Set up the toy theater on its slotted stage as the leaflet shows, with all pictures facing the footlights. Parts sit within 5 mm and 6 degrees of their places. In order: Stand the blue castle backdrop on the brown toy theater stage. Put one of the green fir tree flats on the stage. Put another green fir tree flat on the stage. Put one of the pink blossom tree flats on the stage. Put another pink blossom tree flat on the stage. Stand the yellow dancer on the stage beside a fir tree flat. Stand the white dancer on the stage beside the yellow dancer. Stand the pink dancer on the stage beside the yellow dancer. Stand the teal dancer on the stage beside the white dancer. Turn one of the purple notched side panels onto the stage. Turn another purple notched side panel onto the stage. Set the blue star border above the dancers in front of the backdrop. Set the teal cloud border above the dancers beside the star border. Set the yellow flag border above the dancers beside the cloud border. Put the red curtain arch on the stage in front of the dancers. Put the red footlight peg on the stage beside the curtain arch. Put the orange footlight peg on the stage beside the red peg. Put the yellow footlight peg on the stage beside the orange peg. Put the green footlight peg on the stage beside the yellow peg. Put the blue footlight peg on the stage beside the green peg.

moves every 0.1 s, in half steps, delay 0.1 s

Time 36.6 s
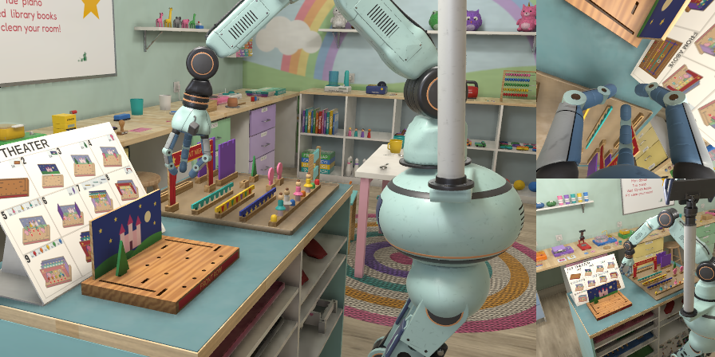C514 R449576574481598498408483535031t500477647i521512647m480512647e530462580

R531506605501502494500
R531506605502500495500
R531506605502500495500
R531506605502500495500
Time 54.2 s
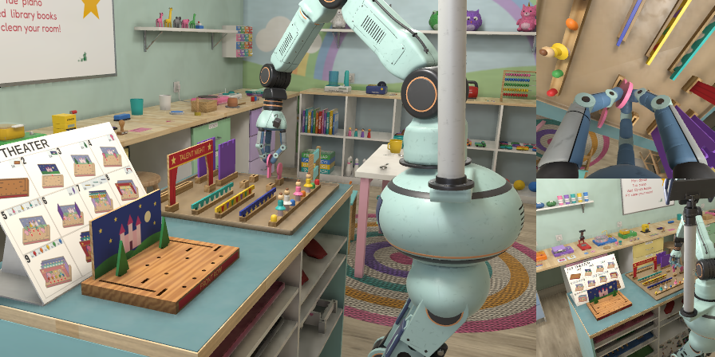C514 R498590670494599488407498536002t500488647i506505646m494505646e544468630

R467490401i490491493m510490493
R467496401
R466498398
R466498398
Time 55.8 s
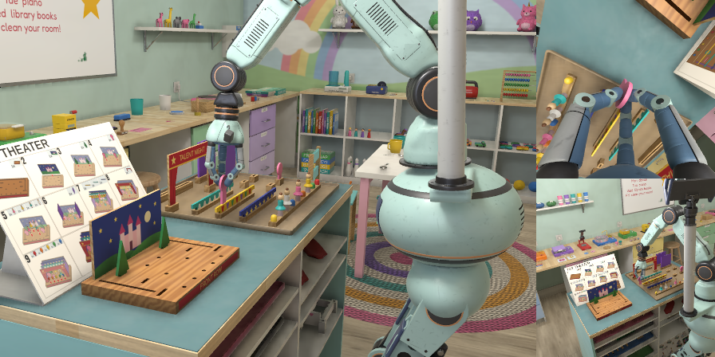C514 R469585582494599488407499535002t500487647i506504646m494504646e532460587

R465498400i492490493m508490493
R467498401
R466498398
R466498398
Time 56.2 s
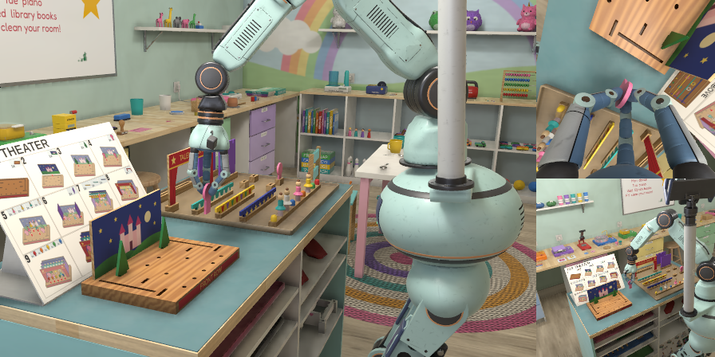C514 R462585559494599488406499535002t500487647i506504645m494504646e528464576

R464496402
R466496402t500513493m507490494
R467498401
R465498400i493490494
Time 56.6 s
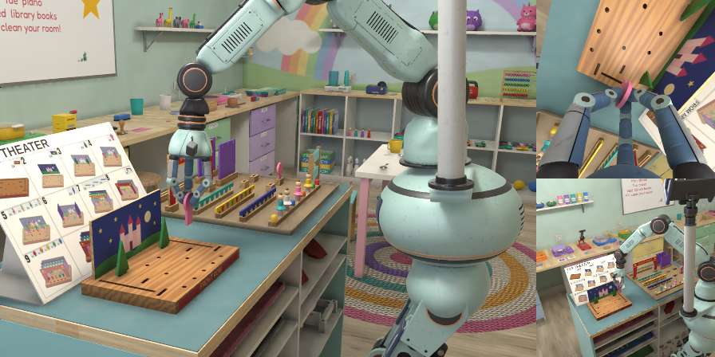C514 R454584537494599488407499535002t500487647i506504645m494503646e524470565

R466498398
R465498400
R466502402
R468510408
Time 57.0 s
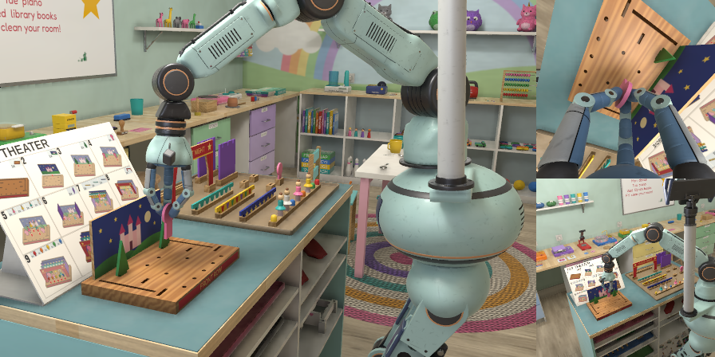C514 R447584515494599488406499535002t500487647i506503645m494503646e520480554

R473520421
R481534444
R487542466i494489494m506491495
R494540484
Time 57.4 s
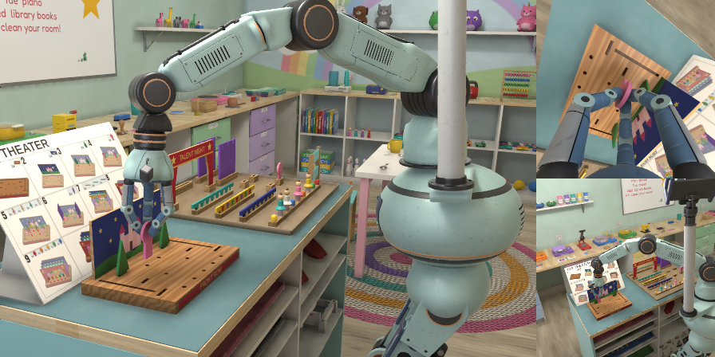C514 R441588497495599488406499535002t500487647i506503645m494503646e516495544

R498530495
R500518500
hold
hold
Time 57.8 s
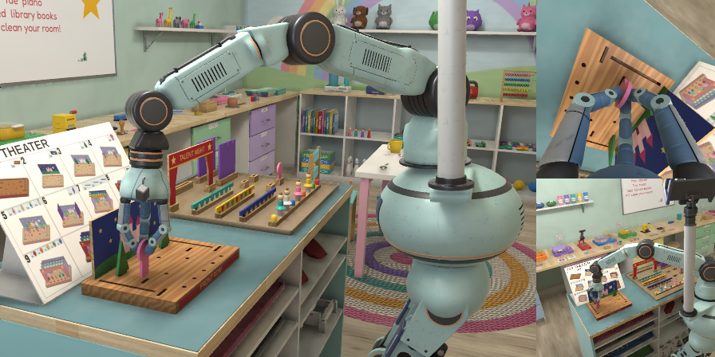C514 R440595495494599487406499535002t500487647i506503645m494503646e515501542

hold
R497504501496498494500
R496508500492496488500
R496508500
